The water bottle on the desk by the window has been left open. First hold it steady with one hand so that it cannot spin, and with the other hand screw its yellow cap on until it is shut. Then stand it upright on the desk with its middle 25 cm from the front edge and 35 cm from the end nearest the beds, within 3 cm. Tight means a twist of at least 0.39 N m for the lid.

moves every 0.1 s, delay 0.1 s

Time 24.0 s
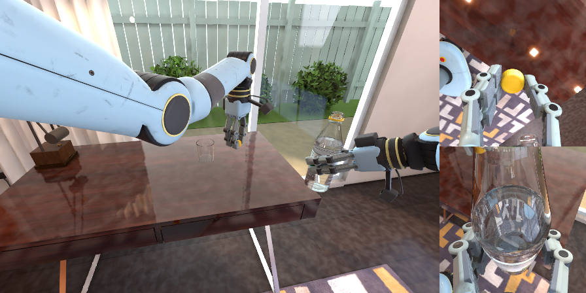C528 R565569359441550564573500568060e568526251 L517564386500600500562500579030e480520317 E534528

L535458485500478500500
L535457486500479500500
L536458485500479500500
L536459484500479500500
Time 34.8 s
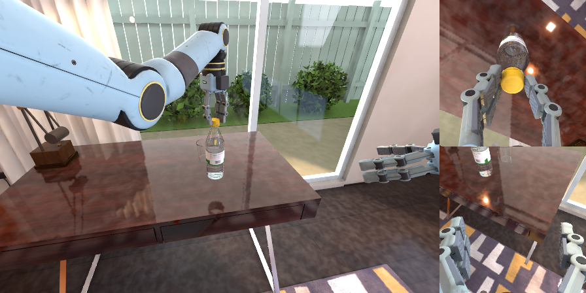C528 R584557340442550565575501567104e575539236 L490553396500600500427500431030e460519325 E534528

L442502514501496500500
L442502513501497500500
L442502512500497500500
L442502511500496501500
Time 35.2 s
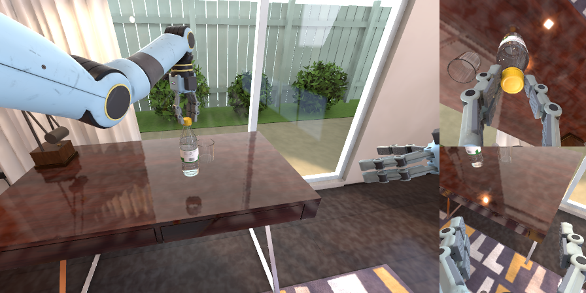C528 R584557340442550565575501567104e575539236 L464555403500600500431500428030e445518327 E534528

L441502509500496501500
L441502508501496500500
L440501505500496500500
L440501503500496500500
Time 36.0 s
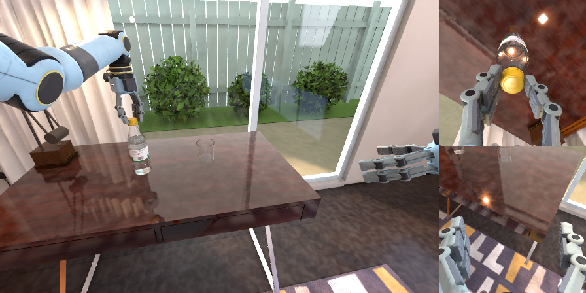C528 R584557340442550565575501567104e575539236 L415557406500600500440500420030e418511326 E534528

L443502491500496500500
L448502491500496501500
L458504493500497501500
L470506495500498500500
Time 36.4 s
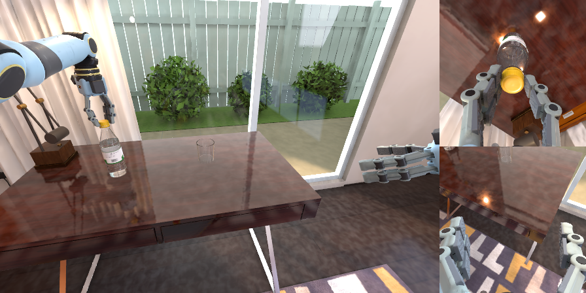C528 R584557340442550565575501567104e575539236 L396558403500600500444500417030e409507324 E534528

L482509497
L489510498
L495507499
hold
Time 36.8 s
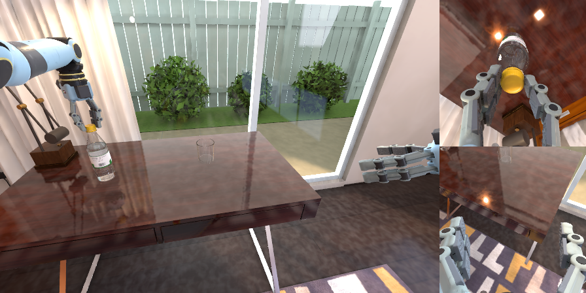C528 R584557340442550565575501567104e575539236 L389562402500600500445500417030e408506324 E534528

L501499500
hold
hold
hold
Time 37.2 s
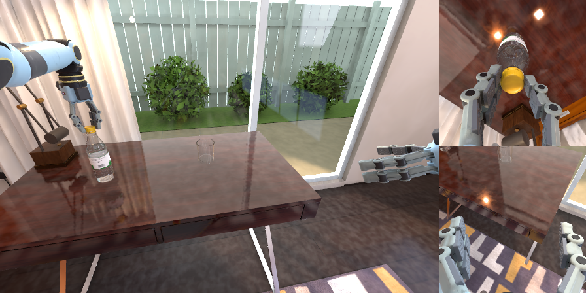C528 R584557340442550565575501567104e575539236 L389562402500600500445500417030e408506324 E534528

hold
R501501498 L501499500
hold
hold
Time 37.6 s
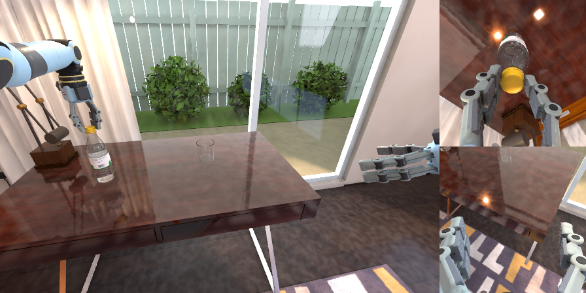C528 R584557340442550565575501567104e575539236 L389562402500600500445500417030e408506324 E534528

hold
L500500500
L500502500
L500504500
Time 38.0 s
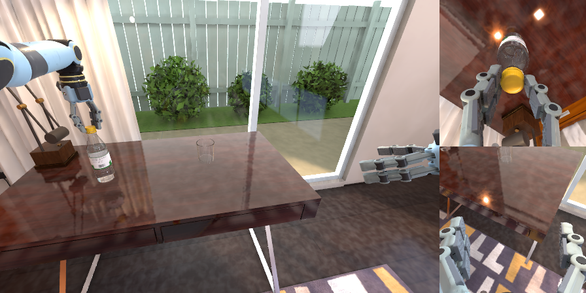C528 R584557340442550565575501567104e575539236 L389562402500600500445500417030e408506324 E534528

L500505500
L500505500
L500505500
L500505500
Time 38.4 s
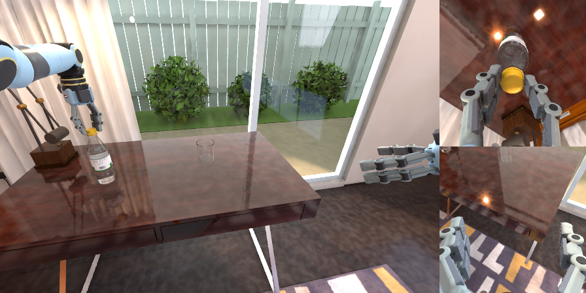C528 R584557340442550565575501567104e575539236 L389565402500600500445500417030e409506324 E534528

L500499500
hold
hold
hold
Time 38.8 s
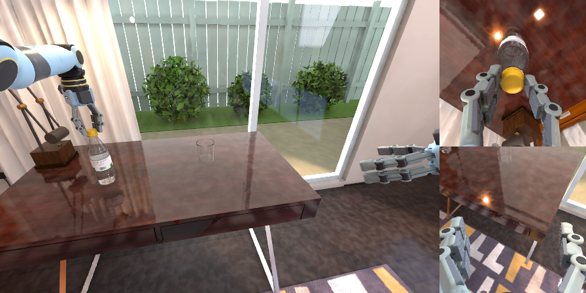C528 R584557340442550565575501567104e575539236 L389565402500600500445500417030e409506324 E534528

hold
hold
L500499500500500500532
L500501500
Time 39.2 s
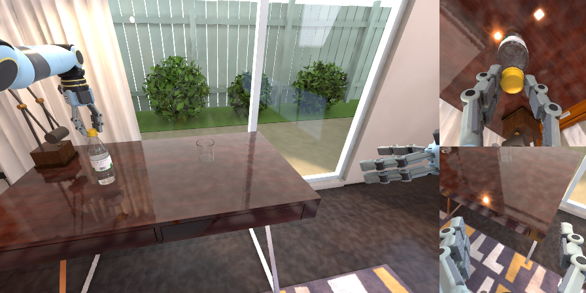C528 R584557340442550565575501567104e575539236 L389565402500600500445500417030e409506324 E534528

hold
hold
L499501500
hold
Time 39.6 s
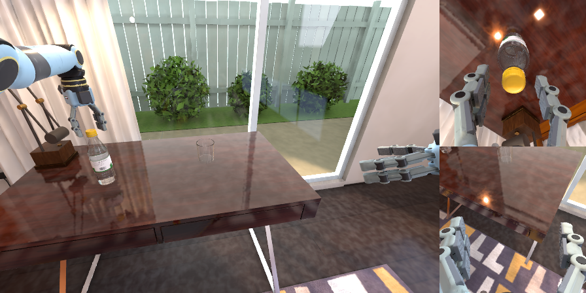C528 R584557340442550565575501567104e575539236 L389565402500600500445500417063e409506325 E534528

hold
L500494500
L500485500500500500518
L504476499503499501500
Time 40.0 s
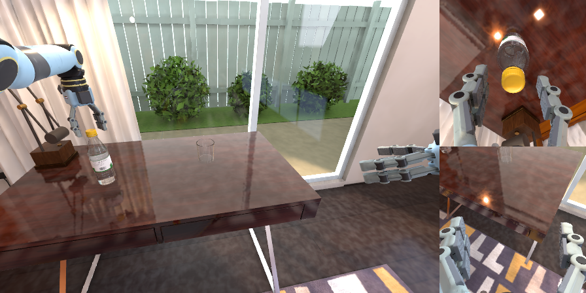C528 R584557340442550565575501567104e575539236 L389562402500600500445500417063e408506324 E534528

L512472495506499502500
L522474490509500503500
L531481485512500504500
L536489483512500504500
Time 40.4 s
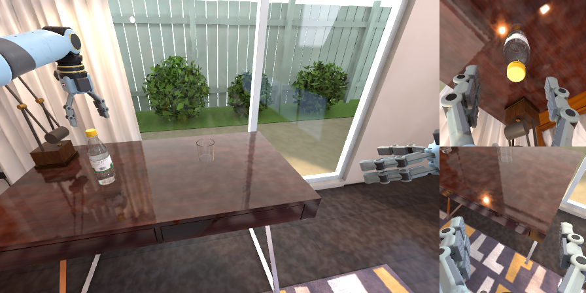C528 R584557340442550564575501567104e575539236 L395552400496599510445506417081e393509313 E534528

L531495485510500502500
L521497491506500500500
hold
L503501499500500499500
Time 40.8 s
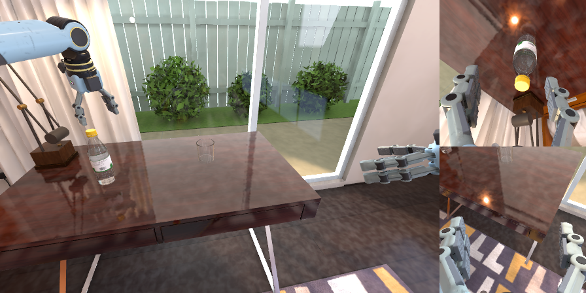C528 R584557340442550565575501567104e575539236 L406550395491597523445514418081e384505307 E534528

hold
hold
hold
hold
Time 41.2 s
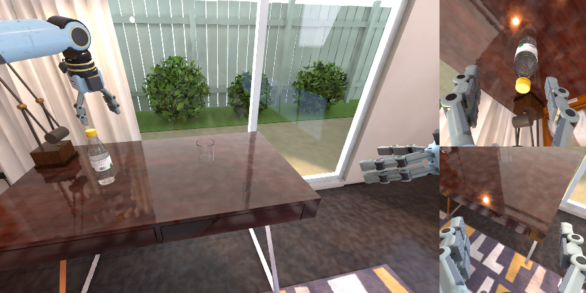C528 R584557340442550565575501567104e575539236 L406550395492597522445514418081e384505307 E534528

hold
hold
hold
hold
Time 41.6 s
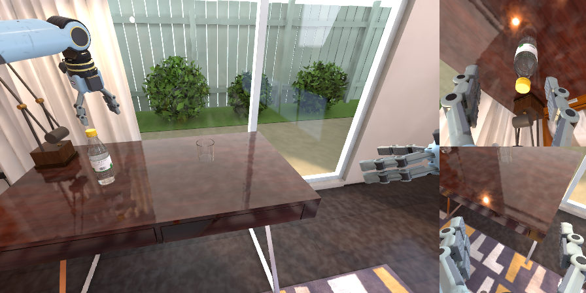C528 R584557340442550565575501567104e575539236 L406550395492597522445514418081e384505307 E534528

hold
hold
hold
hold
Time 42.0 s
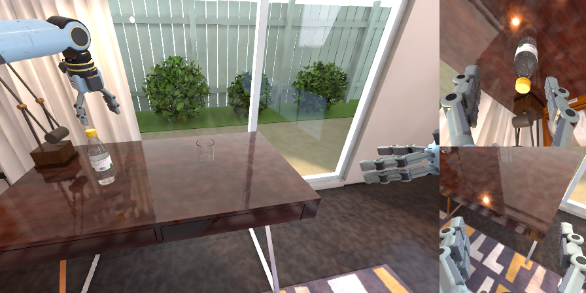C528 R584557340442550565575501567104e575539236 L406550395492597522445514418081e384505307 E534528

done
